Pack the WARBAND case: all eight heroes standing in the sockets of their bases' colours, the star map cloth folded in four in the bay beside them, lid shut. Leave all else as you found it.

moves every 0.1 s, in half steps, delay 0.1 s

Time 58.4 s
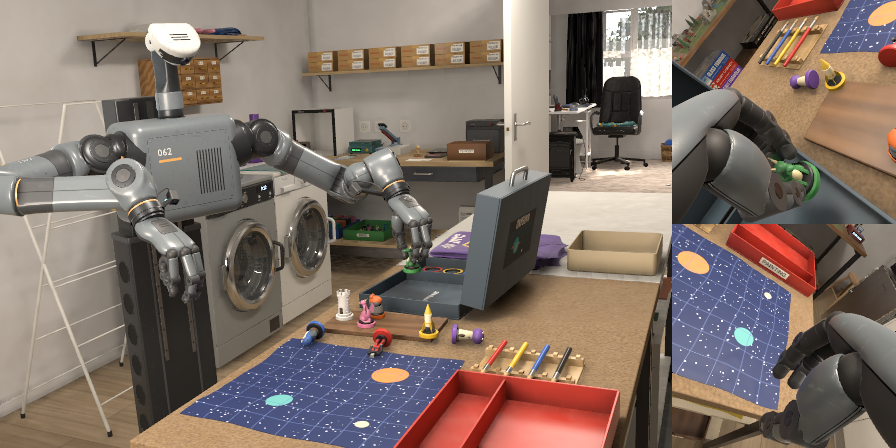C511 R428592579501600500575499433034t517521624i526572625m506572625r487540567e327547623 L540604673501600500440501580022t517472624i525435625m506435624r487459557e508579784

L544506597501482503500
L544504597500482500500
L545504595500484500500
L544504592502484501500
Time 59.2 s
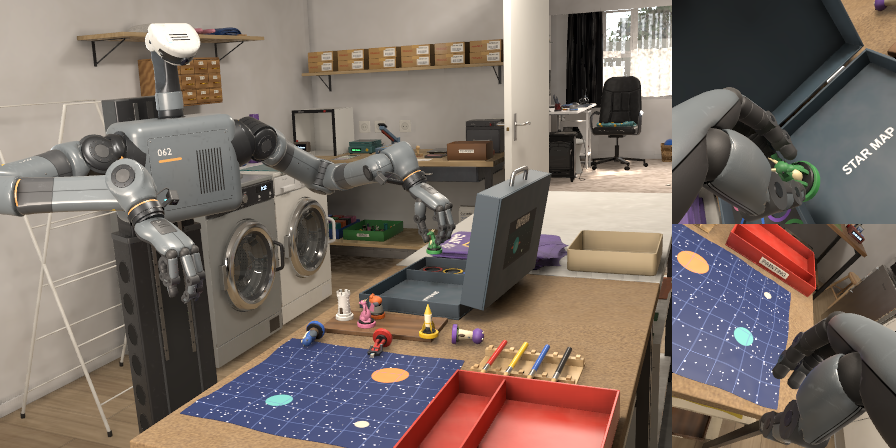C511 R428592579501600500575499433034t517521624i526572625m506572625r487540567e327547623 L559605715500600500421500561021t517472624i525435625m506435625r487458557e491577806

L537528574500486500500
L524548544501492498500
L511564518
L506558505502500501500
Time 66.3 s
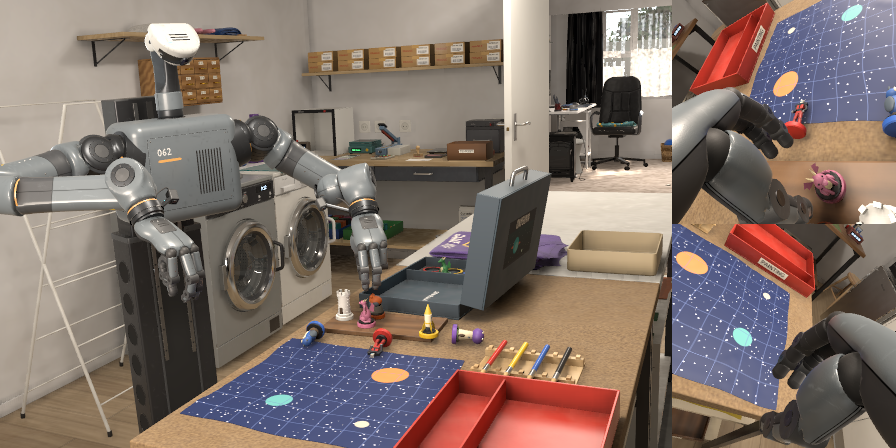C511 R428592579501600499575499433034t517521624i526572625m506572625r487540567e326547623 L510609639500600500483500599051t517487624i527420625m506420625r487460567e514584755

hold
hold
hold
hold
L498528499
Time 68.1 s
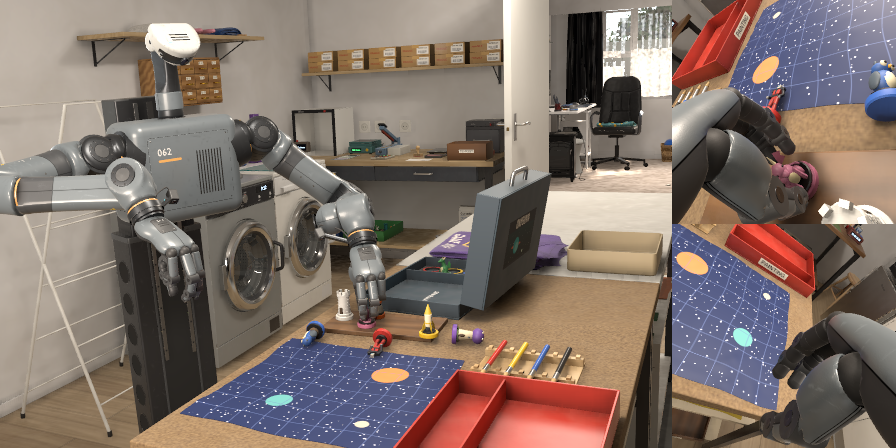C511 R428592579501600499575499433034t517521624i526572625m506572625r487540567e326547623 L508626638500600500483500599031t517477623i526430625m506430624r487460566e510589756

Lt500496500m500505500
Li500505500
Lt499500500i500501500m500499500
Lt500496499i500502499m500500499r500500499
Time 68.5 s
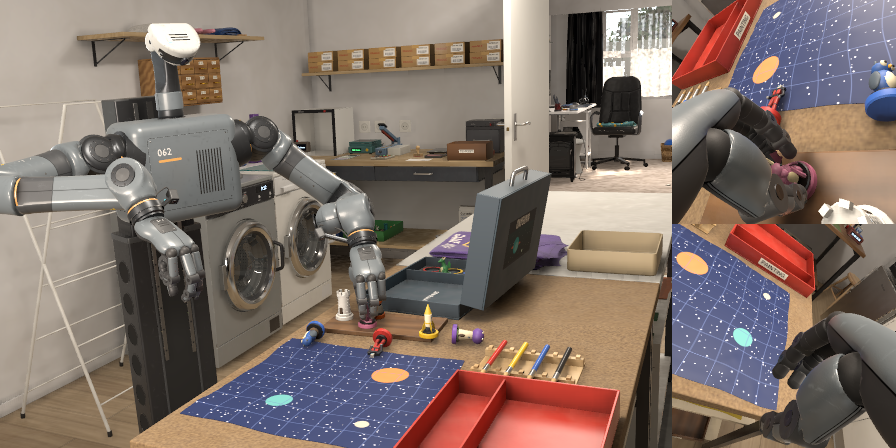C511 R428592579501600499575499433034t517521624i526572625m506572625r487540567e326547623 L508625638500600500483500599026t517476624i525434625m506432625r487460567e510589756

Lt500492498i500503499m500502499r500500497
L502500501t501491498m500504499
L502482501t501494499m500503499r500500497
L504460502500502500500t501494499i500504499m500504499r500500497
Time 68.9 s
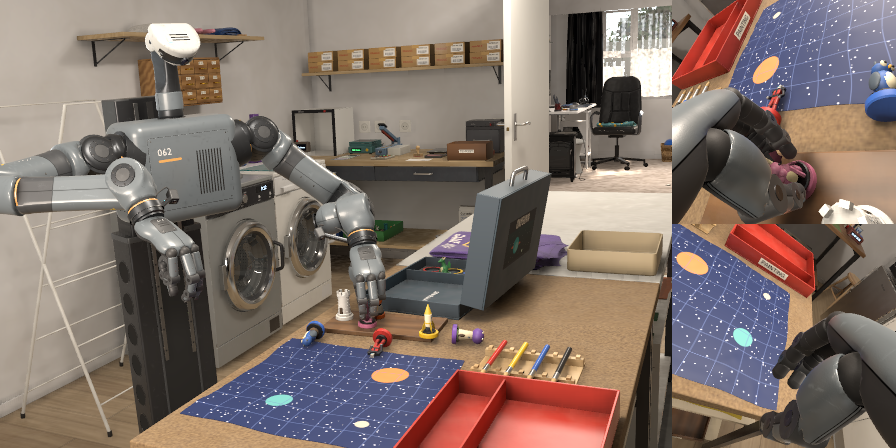C511 R428592579501600499575499433034t517521624i526572625m506572625r487540567e326547623 L508622638500600500483500599024t517474623i525434625m506433624r487460563e510588755

L505432504r500500497
L510416511r500500497
L534430533
L556454556t501492498r500500497
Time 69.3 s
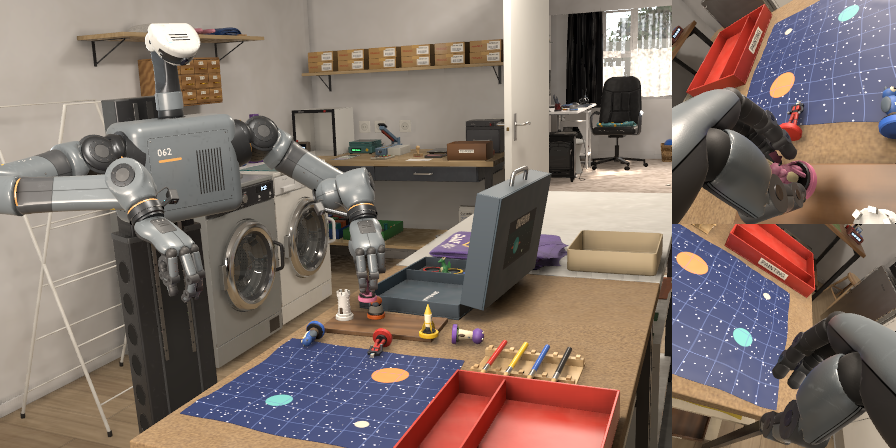C511 R428592578501600499575499433034t517521624i526572625m506572625r487540567e326547623 L513607643501600500484500599024t517474623i525434624m506433624r487460560e514583757

L570478569t501491498i500505499m500504499
L575496576501502503500r500499498
L577504577t501491498m500505498
L578504575t501494499i500503499m500503499r500499499
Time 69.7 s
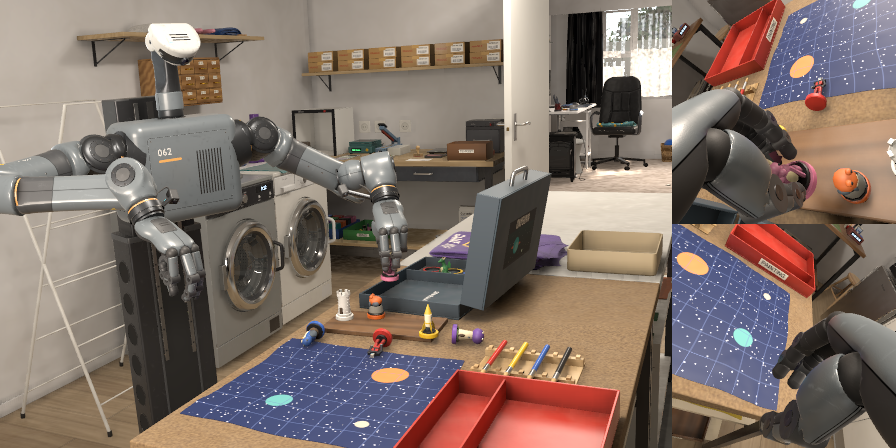C511 R428592579501600499575499433034t517521624i526572625m506572625r487540567e326547623 L529605659500600500484500599023t517473623i525434624m506433624r487459558e515578771

L576504574500502500500t501493499i500504499m500504499r500499499
L575504576r500499499
L575504576t501492498r500499499
L576502574t501493499
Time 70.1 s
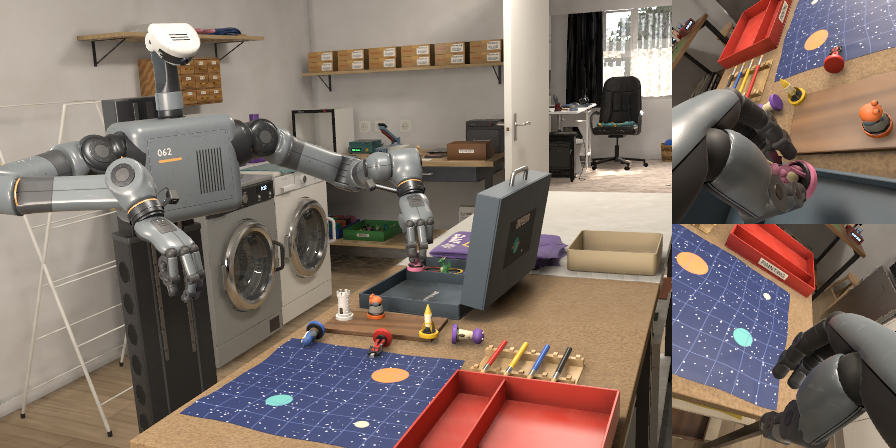C511 R428592579501600499575499433034t517521624i526572625m506572625r487540567e326547623 L543605673500600499485501599024t517474623i525434624m506433624r487458557e513572783

L576502574
L578502575502502501500
L579502573i500503499
L579502573
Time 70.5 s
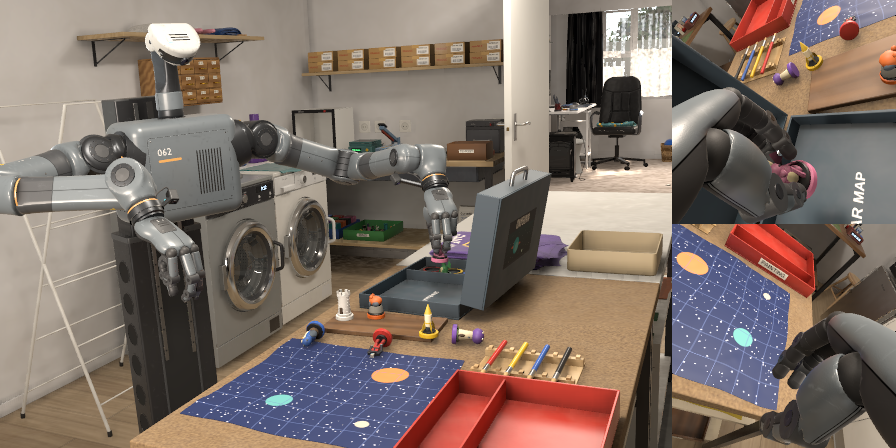C511 R428592579501600499575499433034t517521624i526572625m506572625r487540567e326547623 L560605690500600500485500599024t517474624i525435624m506433624r486458556e511569789

L578502575t501491497i500504499
L578502575t501490497i500505499m500505498
L581500574500502500500
L583500575
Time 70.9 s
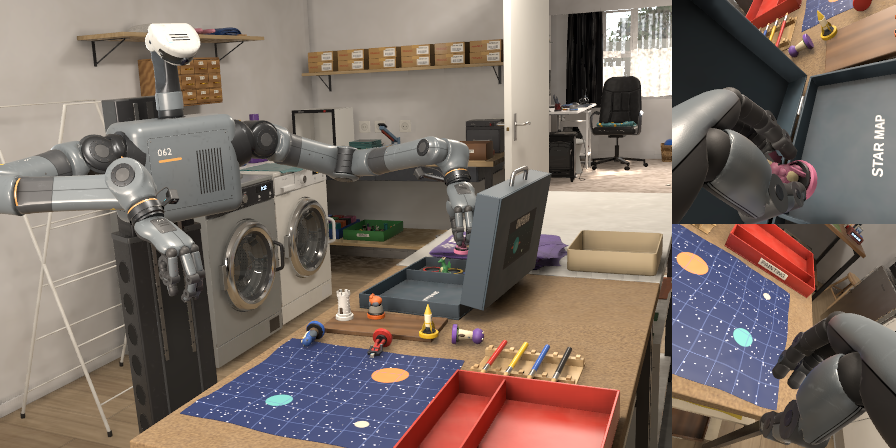C511 R428592579501600499575499433034t517521624i526572625m506572625r487540567e326547623 L578605708500600499487501599023t517473623i525435624m506433624r486458556e511568789

L584502575
L585504574
L580512567
L572526559
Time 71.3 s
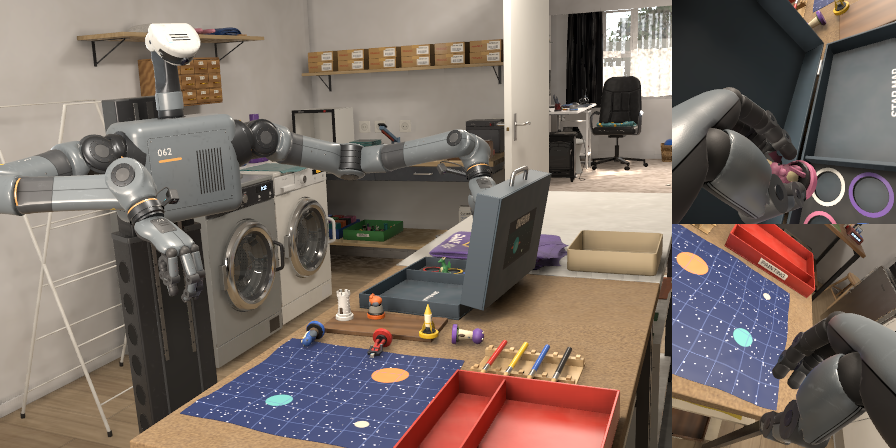C511 R428592579501600499575499433034t517521624i526572625m506572625r487540567e326547623 L592606721499600499487501599023t517473623i525435624m506433624r486458556e516565784

L550550540501498498500
L529564519
L516560507
L514540504
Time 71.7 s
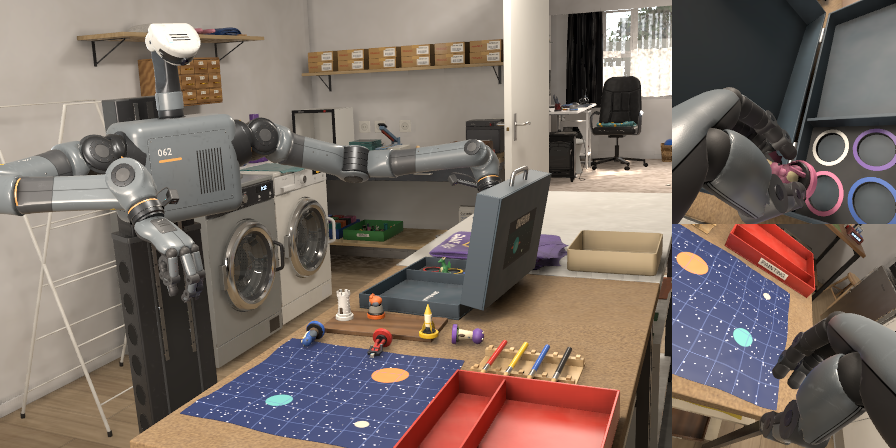C511 R428592579501600499575499433034t517521624i526572625m506572625r487540567e326547623 L597617726500600500487500599023t517473623i525435624m506433624r486458556e517568778

L512524503
hold
hold
hold
L514516504
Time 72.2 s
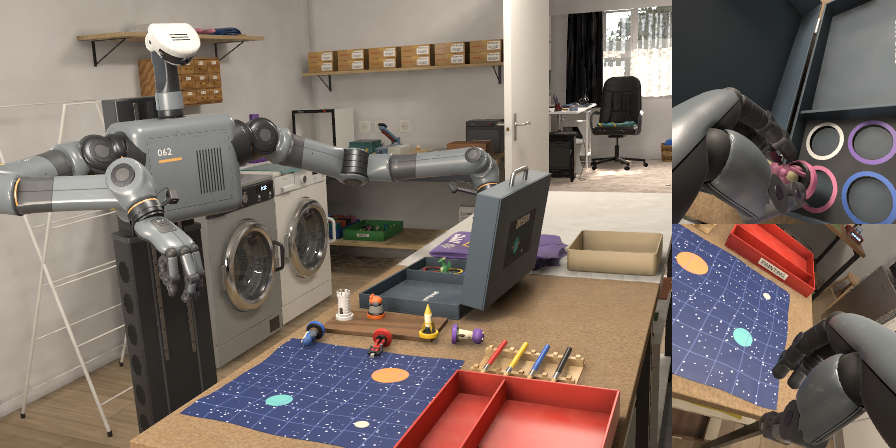C511 R428592579501600499575499433034t517521624i526572625m506572625r487540567e326547623 L596619726500600500487500599023t517473623i525435624m506433624r486458556e517569778

L514528504
L512532503
L512526503
L513516506
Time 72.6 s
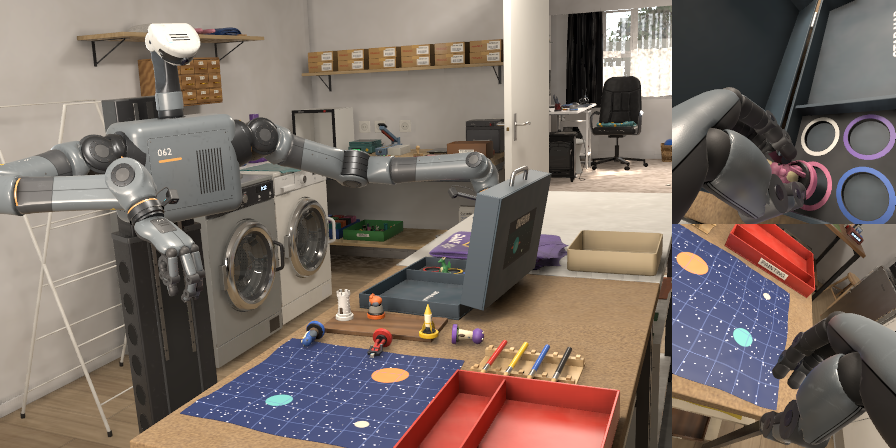C511 R428592579501600499575499433034t517521624i526572625m506572625r487540567e326547623 L596624726500600500487500599023t517473623i525435624m506433624r486458556e516571777

hold
hold
hold
L514506502
L515510500
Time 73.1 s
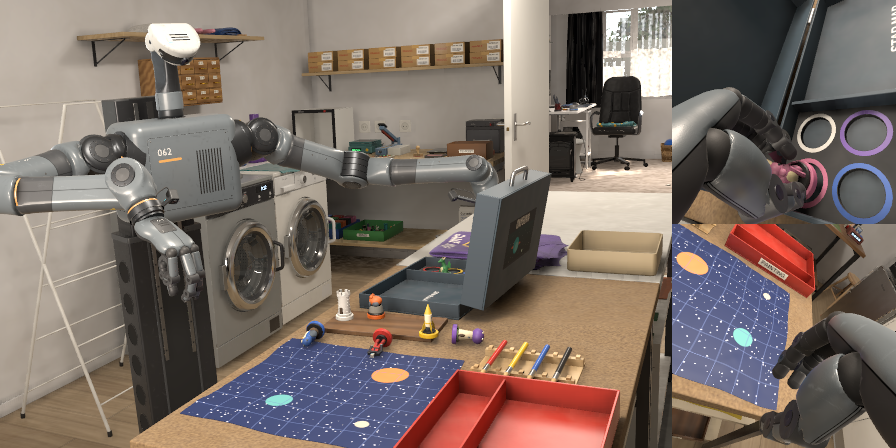C511 R428592579501600499575499433034t517521624i526572625m506572625r487540567e326547623 L596625727500600500487500599023t517473623i525435624m506433624r486458556e516571777

L516512498
L518512499
L517514501
L516514503
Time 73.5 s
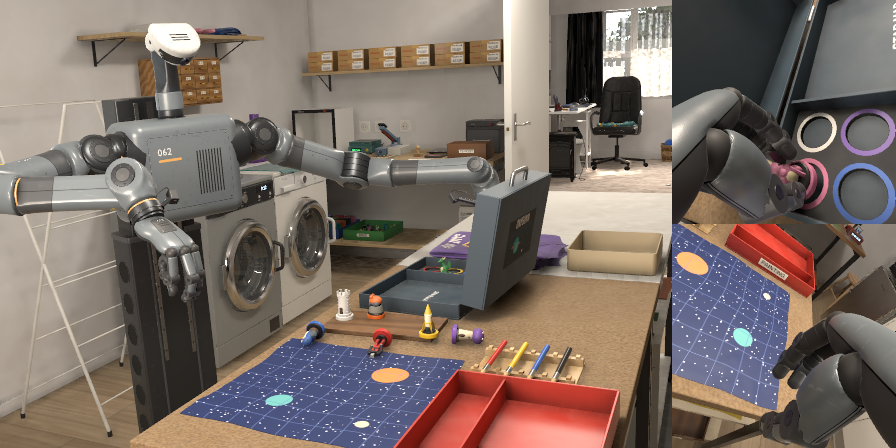C511 R428592579501600499575499433034t517521624i526572625m506572625r487540567e326547623 L597626726500600500487500599023t517473623i525435624m506433624r486458556e517571775

L514512502
hold
hold
Lt500494499i500503500m500503499
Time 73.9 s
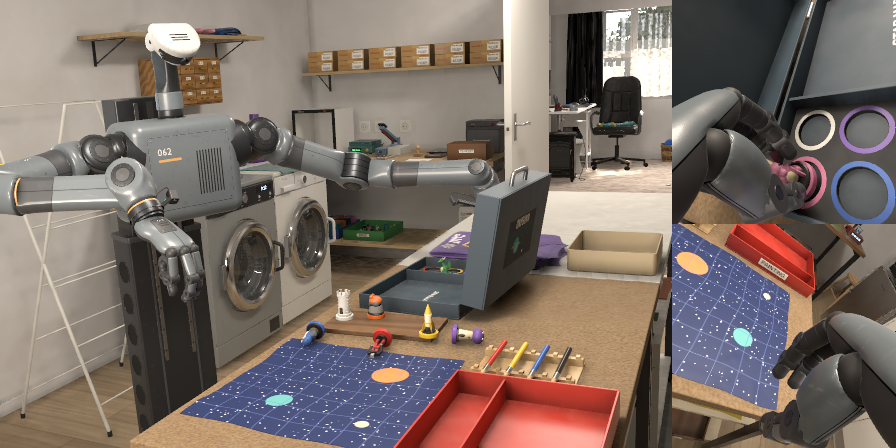C511 R428592579501600499575499433034t517521624i526572625m506572625r487540567e326547623 L597627726500600500487500599023t517473623i525435624m506434624r486458556e517571775

hold
L516506503t500497500i500501500m500502500
L516510503t500499500i500500499m500501500
Lt501500500i500499500m500499500
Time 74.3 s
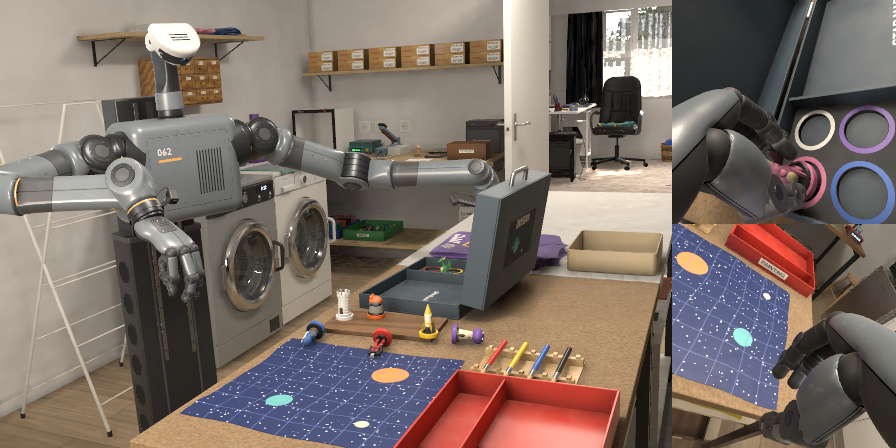C511 R428592579501600499575499433034t517521624i526572625m506572625r487540567e326547623 L597627726500600500487500599024t517475623i525435625m506433624r486458556e517571774

Lt500501500i500498500m500498500
L515510505t500502500i500497500m500497500
Lt500502500i500497500m500497500
Lt500508500i501490500m500491500r500501504
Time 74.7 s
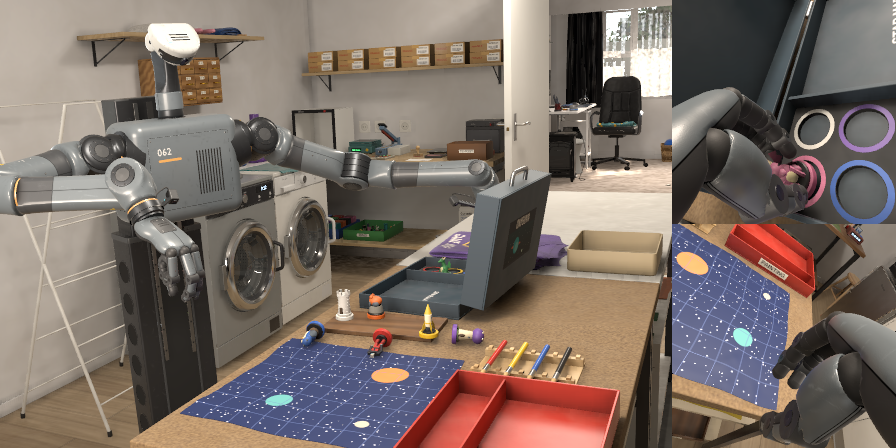C511 R428592579501600499575499433034t517521624i526572625m506572625r487540567e326547623 L597628726500600500487500599029t518477624i525432625m506431624r486458556e517572774

Lt499511500i501488500m500489500r500502506
L514494504i501490500r500502507
L514478504501498498500m500494500r500501506e487488549
L514460504501496498500t499505500r500500504e489480554
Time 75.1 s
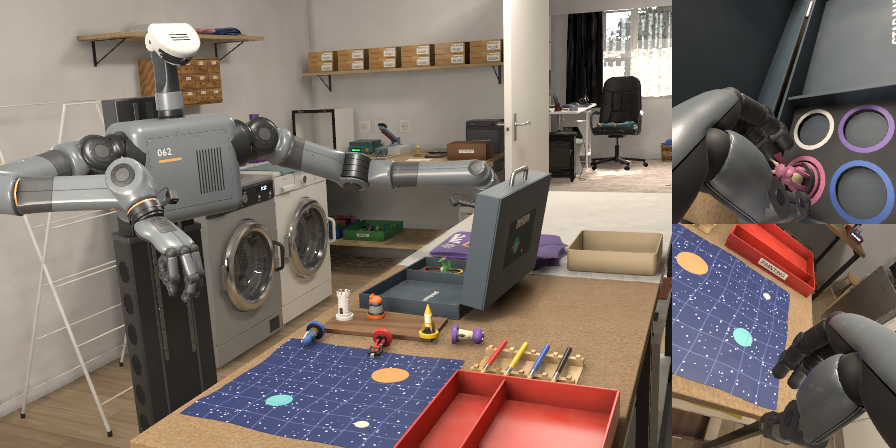C511 R428592579501600499575499433034t517521624i526572625m506572625r487540567e326547623 L597625726501600500486500599050t517486624i527420625m506420624r487460564e517571776

L510446502i500499500r500500503
L506430496499496502500t500501500
L495418487501494503500t500499500
L472432470501494503500t500494500i500505500m500505500
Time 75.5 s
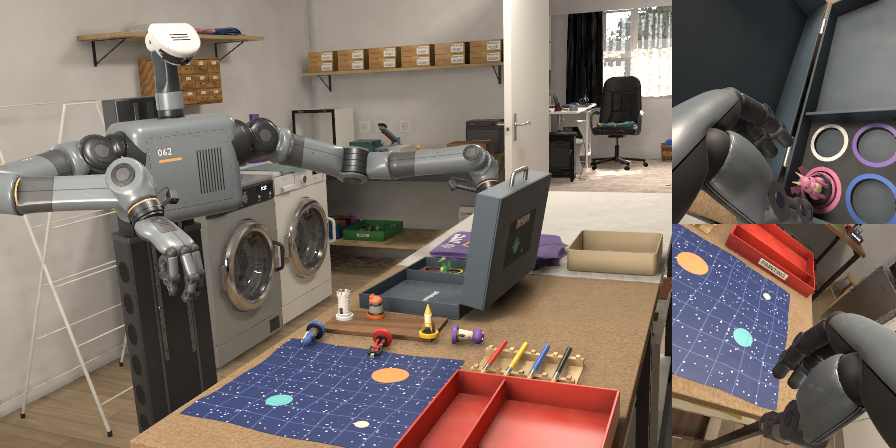C511 R428592579501600499575499433034t517521624i526572625m506572625r487540567e326547623 L596613725501600500483500599053t517488624i527419625m506419624r487460567e516566782

L444468448500494500500
L429498433500494500500t500499500i500501500m500501500e467498558
L425508429499494502500t500495500i500502500m500502500r500500499e477496542
L425510429499494502500t500499500i500501500r500500501e482496531
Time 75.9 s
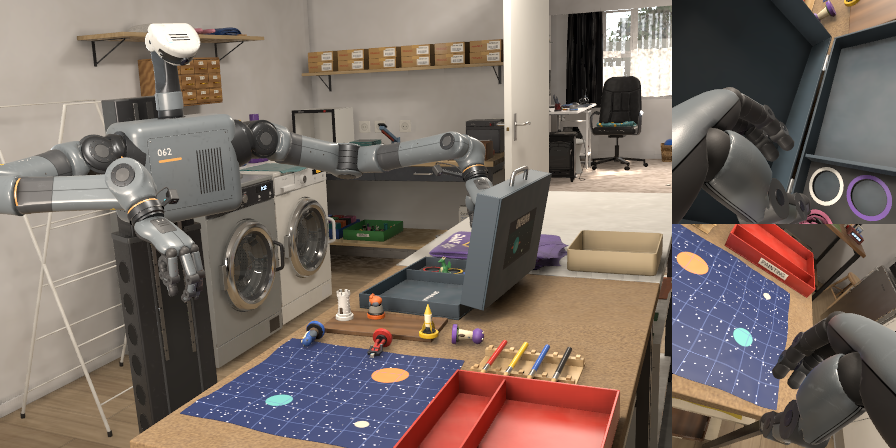C511 R428592579501600499575499433034t517521624i526572625m506572625r487540567e326547623 L583605714501600501478499598045t517484624i526423625m506422624r487460567e511566791

L425510429499494502500t500497500i500502500r500500499
L425510429497494501500t500501500r500500501
L425508429497494501500
L424508431500494500500t500501500
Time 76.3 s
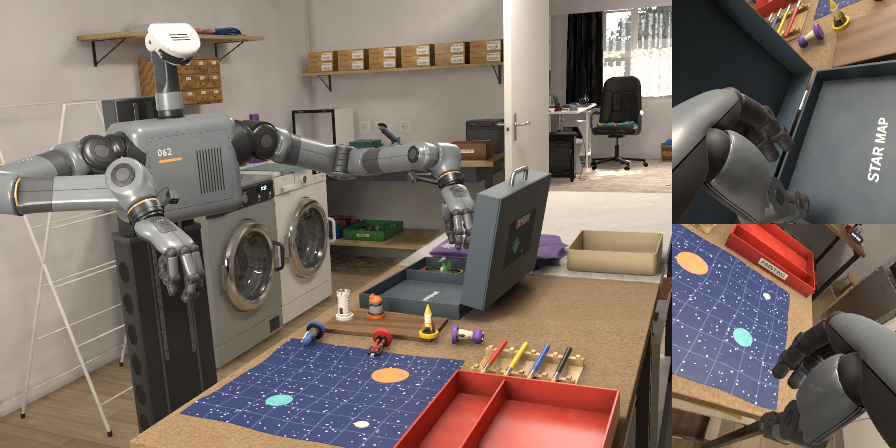C511 R428592579501600499575499433034t517521624i526572625m506572625r487540567e326547623 L563607696500600500472500596042t517482624i526424625m506424624r487460567e509568794

L426508430500494500500
L426510430499494502500
L426510431499494502500
L426510431500494500500
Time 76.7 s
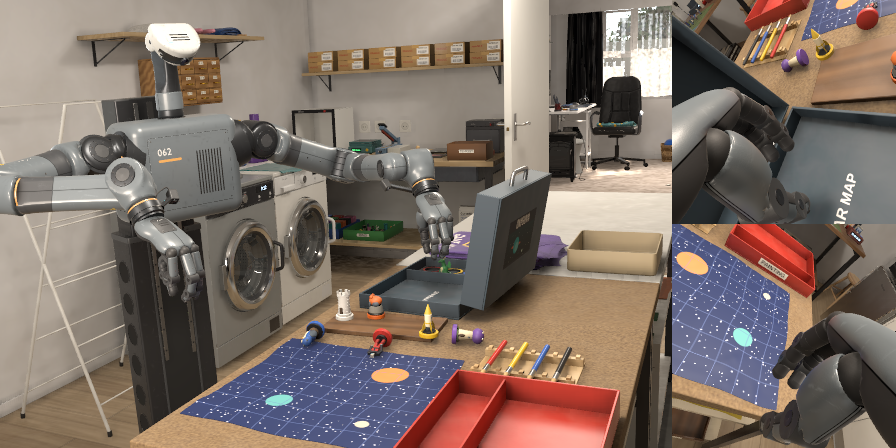C511 R428592579501600499575499433034t517521624i526572625m506572625r487540567e326547623 L548608682500600500468500595042t517483624i526424625m506424624r487460567e510571790

L426508431500494500500
L424508431499494502500
L423510432499494502500
L427510434500494500500
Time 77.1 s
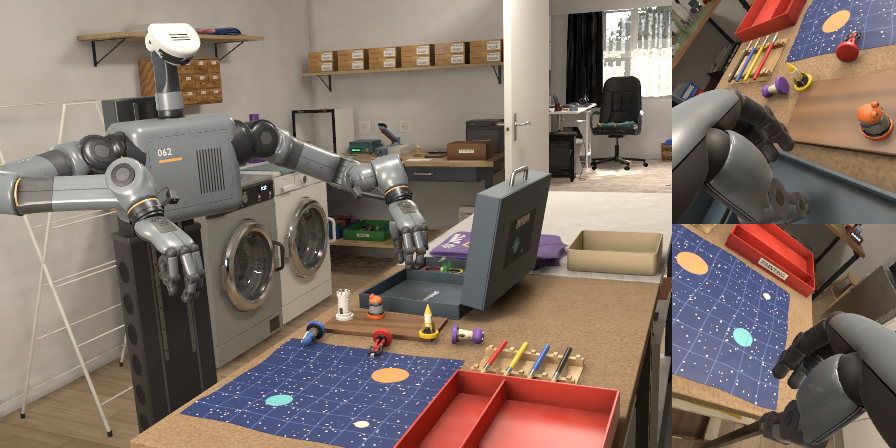C511 R428592579501600499575499433034t517521624i526572625m506572625r487540567e326547623 L531609667500600500464500593042t517483624i526424625m506424624r487460567e512577780

L433508439500494500500
L446506449
L465506466499498502500
L481506483
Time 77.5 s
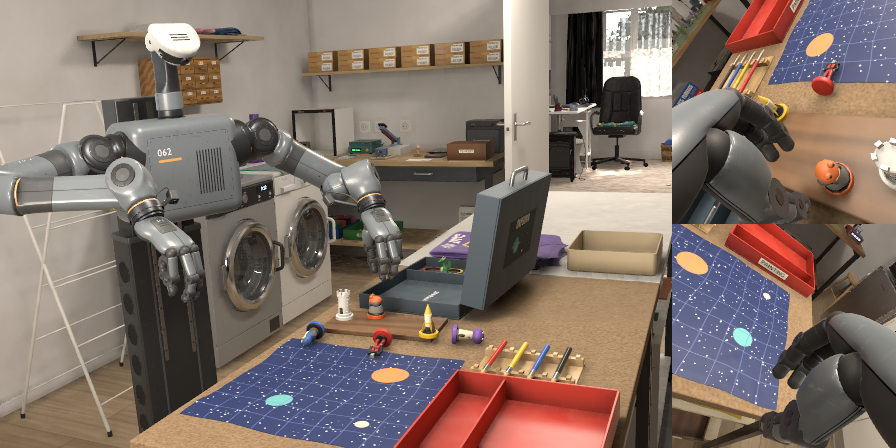C511 R428592578501600499575499433034t517521624i526572625m506572625r487540567e326547623 L516609653500600500460500592042t517483624i526424625m506424624r487460567e512582768

L495506496500498500500
hold
hold
hold
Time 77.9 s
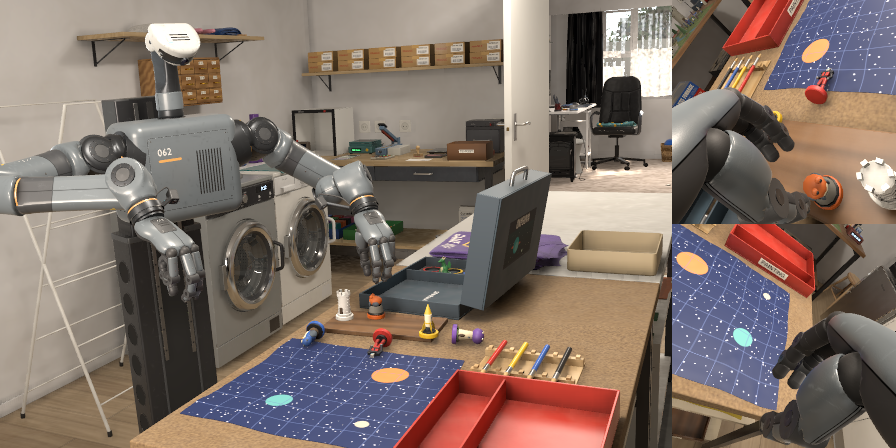C511 R428592579501600499575499433034t517521624i526572625m506572625r487540567e326547623 L515609652501600500460500591042t517483624i526424625m506424624r487460567e512583767

hold
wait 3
L504528502
L503552499
L503562499
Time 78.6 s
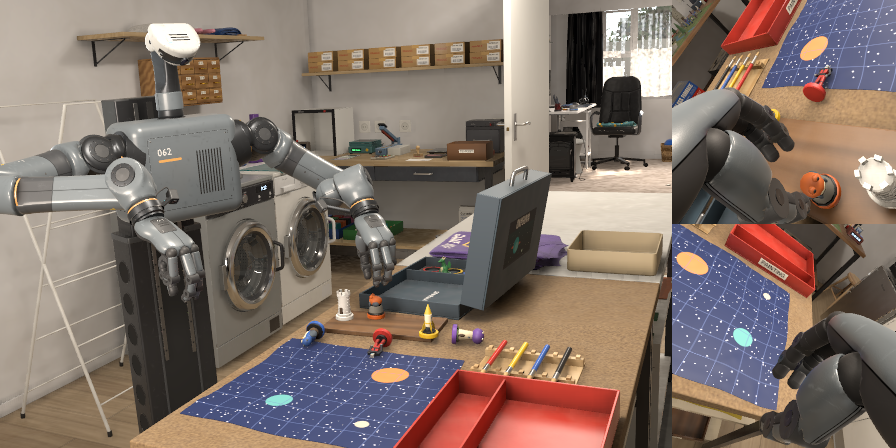C511 R428592579501600499575499433034t517521624i526572625m506572625r487540567e326547623 L515615652500600500460500591042t517483624i526424625m506424624r487460567e511585768

L503562499t500497500i500503500m500502500
L503554499t500495500i500505500m500505500
L502542501t500495500
L503524503t500498500i500501500m500501500
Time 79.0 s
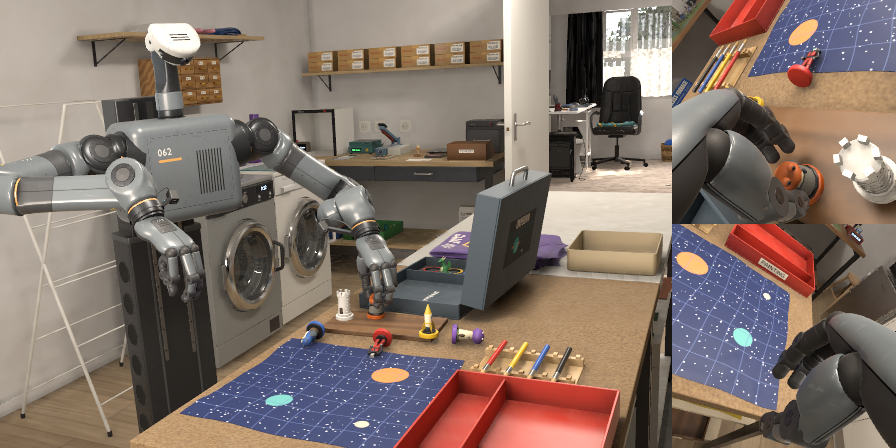C511 R428592579501600499575499433034t517521624i526572625m506572625r487540567e326547623 L515625652500600500460500592034t517479624i526429625m506428624r487460567e509588768

Lt501494499i500503499m500502499r500500498
Lt500499500i500501500m500501500r500500499
Lt500496499i500502500m500502500r500500499
Lt500499500r500500501
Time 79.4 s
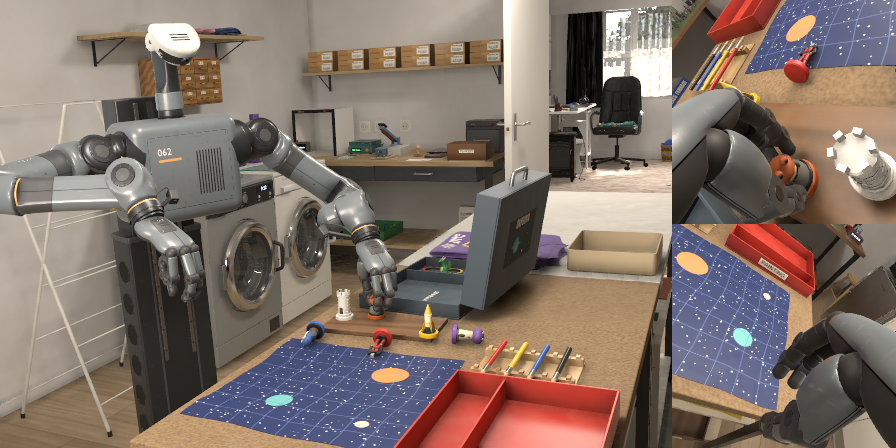C511 R428592579501600499575499433034t517521624i526572625m506572625r487540567e326547623 L515626652500600500460500592029t517475623i526430624m506430624r487460566e508588768

Lt500496500i500504500m500504500
Li500504500m500504500
Lt500502500i500504500m500499500
Lt500498500i500501500m500501500
Lt500493498i500501499m500502499r500500498
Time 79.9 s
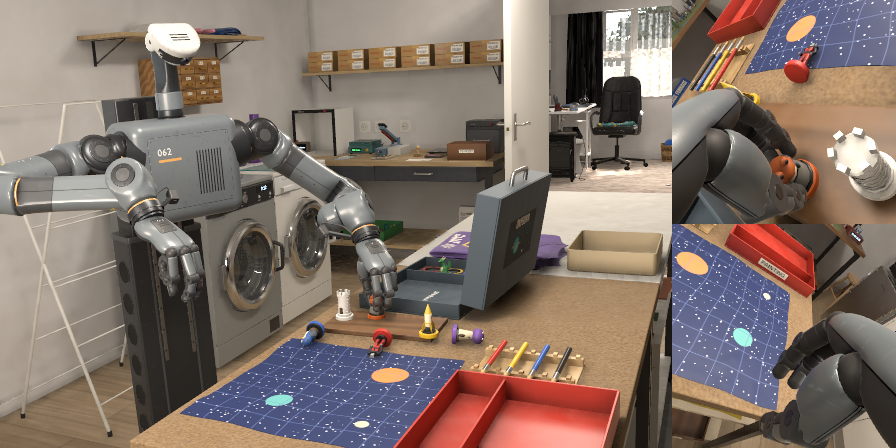C511 R428592579501600499575499433034t517521624i526572625m506572625r487540567e326547623 L515626652500600500460500591028t517476624i525433625m506431625r487460567e508588768

Lt501489498i500502499m500504499r500500497
L502500501t501493498m500503499
L502482501499494502500t501493499i500504500m500504499r500500497
L504456502499484502500r500500497
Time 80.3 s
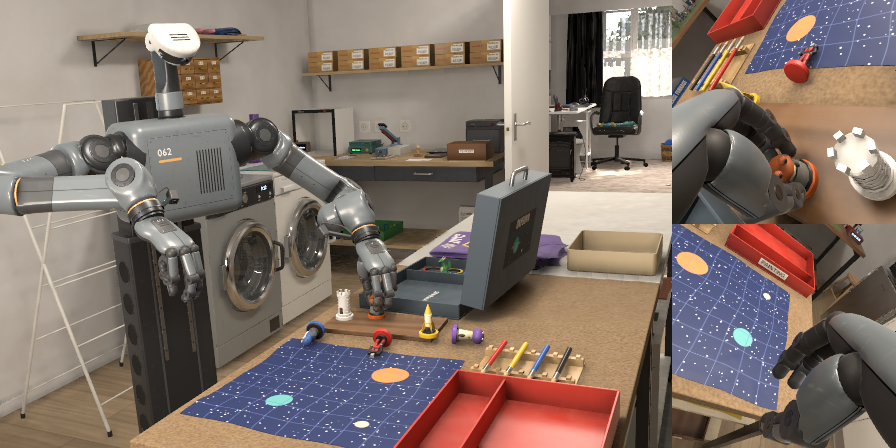C511 R428592579501600499575499433034t517521624i526572625m506572625r487540567e326547623 L515625652500600500459500591025t517473623i525432624m506431624r487460564e509588768

L505430504500474500500i500504499
L510416511500468500500r500500497
L526432534500464500500t501492498m500504499
L545456556500462500500t501491498i500504499m500505499r500500497
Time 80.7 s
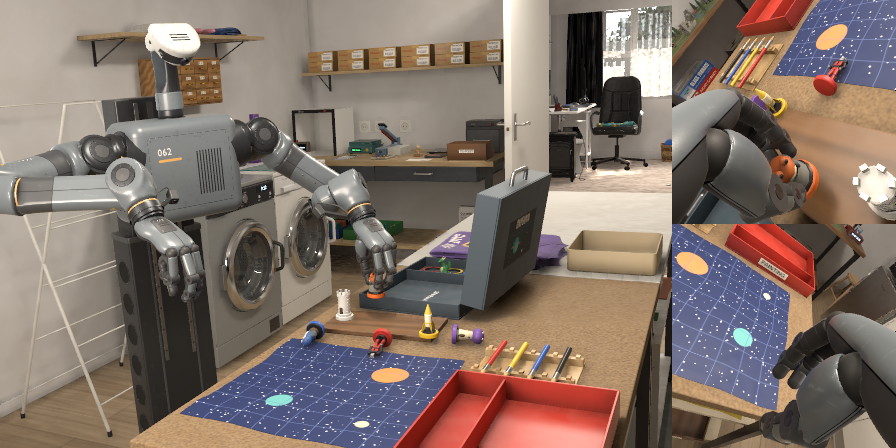C511 R428592579501600499575499433034t517521624i526572625m506572625r487540567e326547623 L516609653500600499442501581025t517474623i525433624m506431624r487460561e510587766

L560480575502464501500t501490498r500499497
L568496588502464501500m500505498
L569506590500464500500
L566506591500464500500r500499499
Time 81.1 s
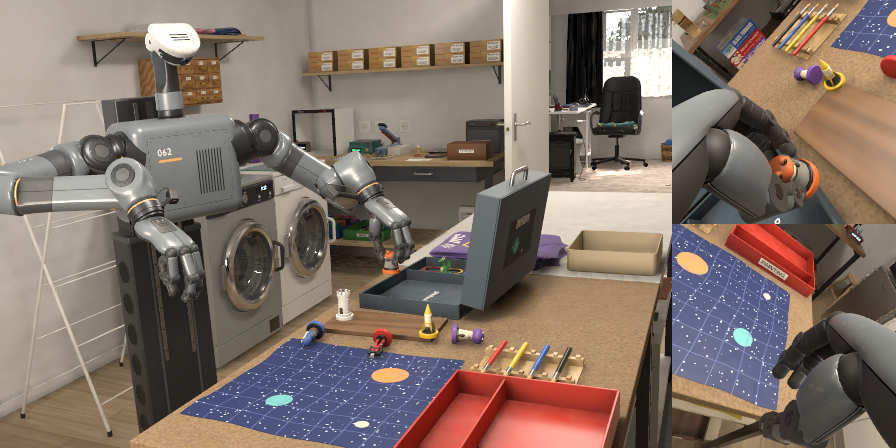C511 R428592579501600499575499433034t517521624i526572625m506572625r487540567e326547623 L529604670500600500421500562025t517473623i525433624m506432625r487459557e507585778

L558506594502464501500e490492533
L552506598502464501500e489490534
L547504600500464500500
L542504602500464500500
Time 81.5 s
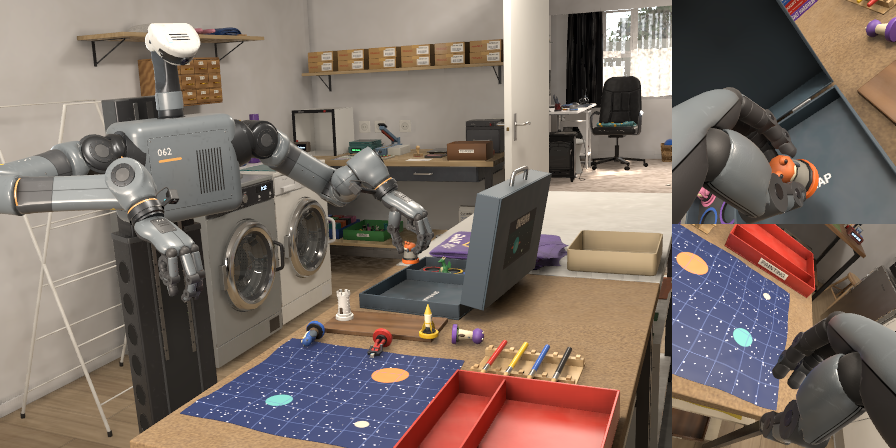C511 R428592579501600500575499433034t517521624i526572625m506572625r487540567e326547623 L541605691500600500407500538025t517473623i525433624m506432624r487458557e500584791

L534504605502464501500
L527504606502464501500
L524506607500464500500
L523508605500466500500
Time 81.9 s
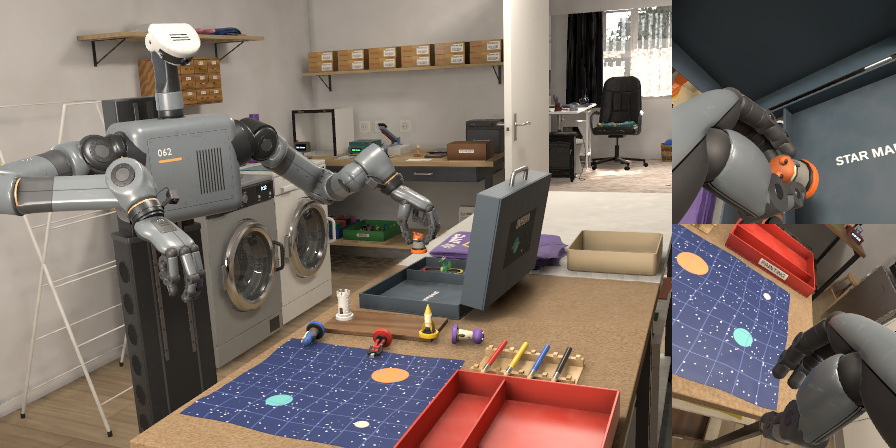C511 R428592579501600499575499433034t517521624i526572625m506572625r487540567e326547623 L548605715500600500401500510025t517473623i525433624m506432624r487458557e489585802

L522514593502468501500e470498524
L519526579502472501500e476496520
L513548550502484501500
L508566521502494501500
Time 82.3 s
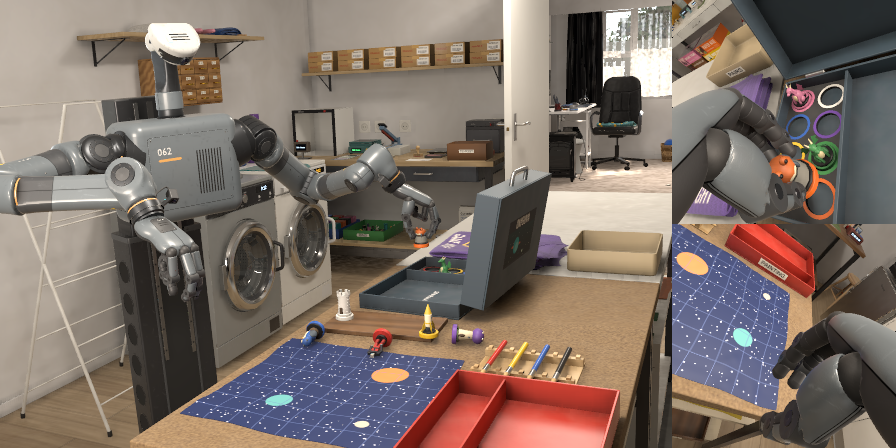C511 R428592579501600499575499433034t517521624i526572625m506572625r487540567e326547623 L552608734500600500401500488025t517473623i525433624m506432624r487458557e480585808

L505562504
L503546499
L503526499
hold
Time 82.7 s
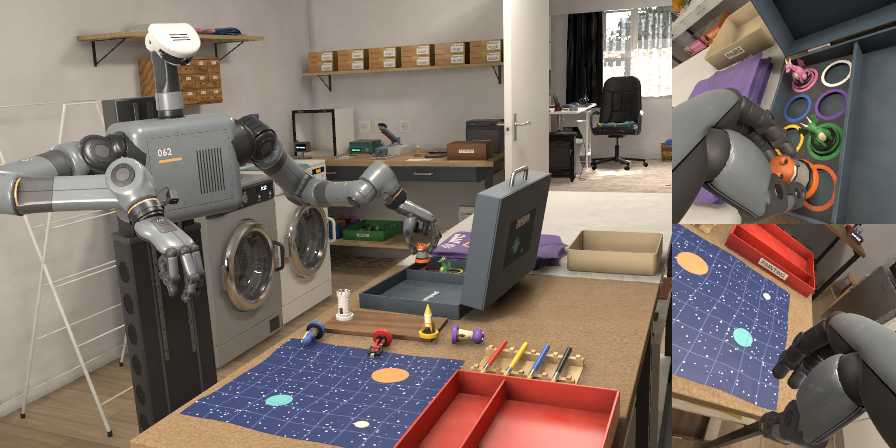C511 R428592579501600499575499433034t517521624i526572625m506572625r487540567e326547623 L552619736500600500401500486025t517473623i525433624m506432624r487458557e478586808

hold
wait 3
L503504499
L503504497
hold
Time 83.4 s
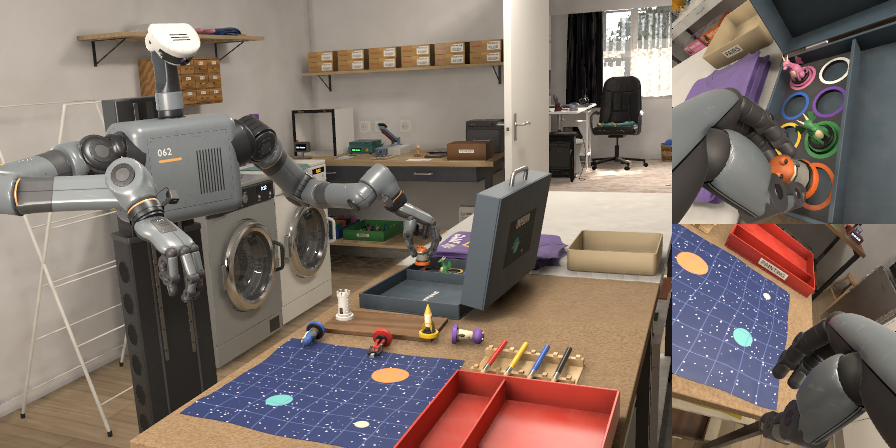C511 R428592579501600499575499433034t517521624i526572625m506572625r487540567e326547623 L552619735500600500401500486025t517473623i525433624m506432624r487458557e478586808

hold
hold
L504518502
L504530502
L504532500
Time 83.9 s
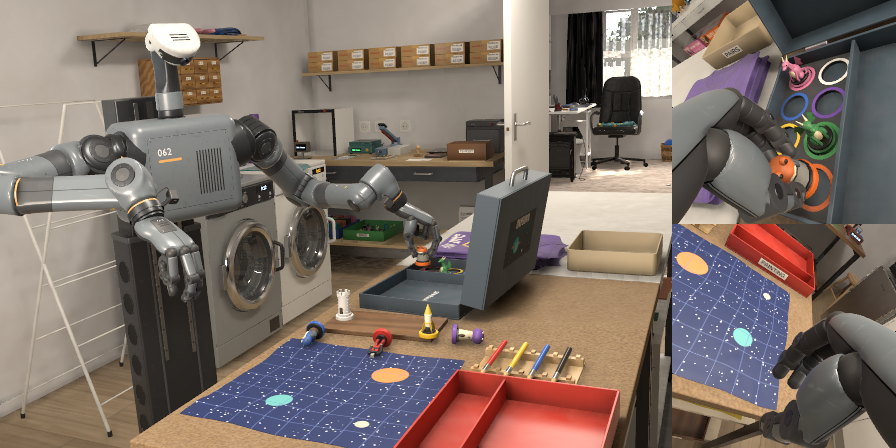C511 R428592579501600499575499433034t517521624i526572625m506572625r487540567e326547623 L552621735500600500401500486025t517473623i525433624m506432624r487458557e477587808

L506528501
L504518500
hold
hold
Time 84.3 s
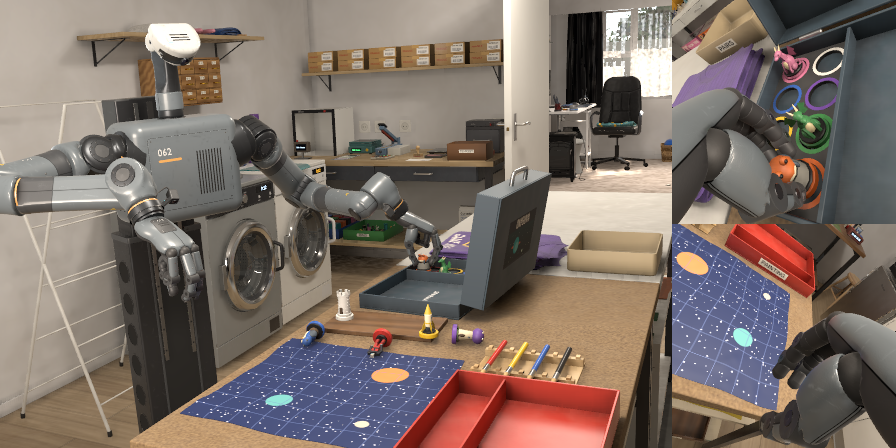C511 R428592579501600499575499433034t517521624i526572625m506572625r487540567e326547623 L552625735500600500401500486025t517473623i525433624m506432624r487458557e477587807

hold
L504506502
L505510502
L507512503
L507512503e506496501
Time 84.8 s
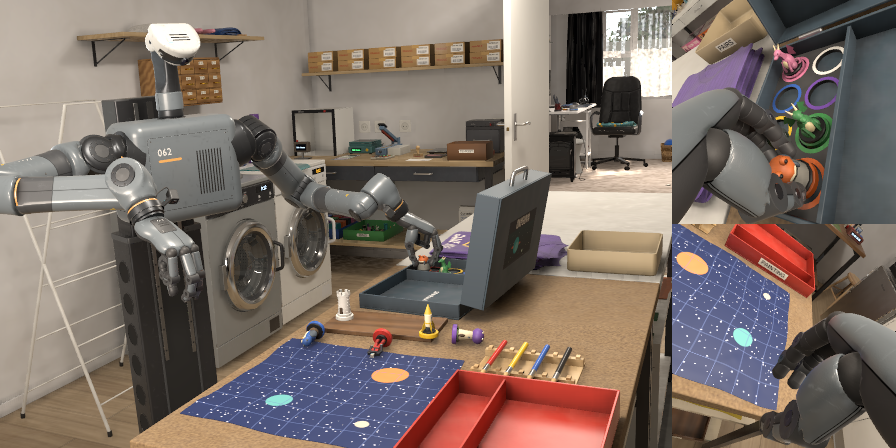C511 R428592579501600499575499433034t517521624i526572625m506572625r487540567e326547623 L553626736500600500401500486025t517473623i525433624m506432624r487458557e477587807

L505512502
L504514502
L504512502
R505502502500500500500 L503502503t500490497m500504499r500499500
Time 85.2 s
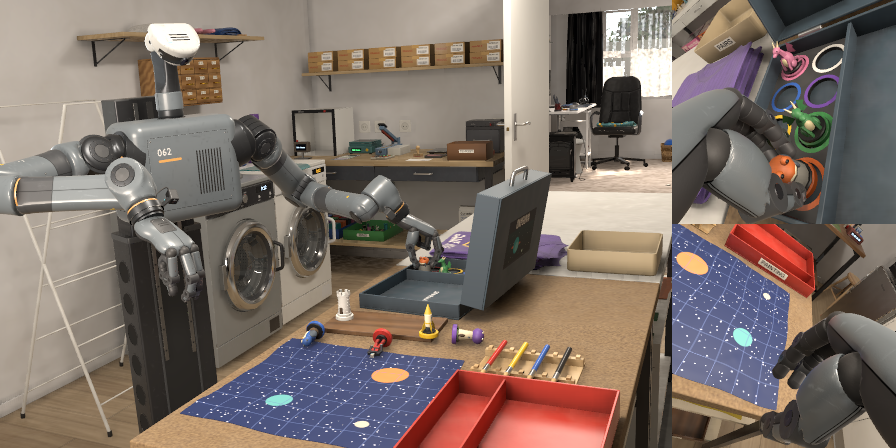C511 R428592579501600499575499433034t517521624i526572625m506572625r487540567e326547623 L553627736500600500401500487025t517473623i525433624m506432624r487458557e477587808

hold
hold
L503504499
R504504500
